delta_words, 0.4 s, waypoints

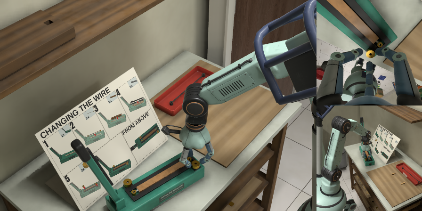R 65 1106 968, -2 100 0, 65 1 76, 36, tips 0 -26 146, 22 13 147, -22 14 147. Base. Camera 1214, -3 67 74, 100 4 0

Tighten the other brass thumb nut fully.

R left 53 up 17 near 17 ccw 43 close 1t500499500i501499500m500500500 B500500500
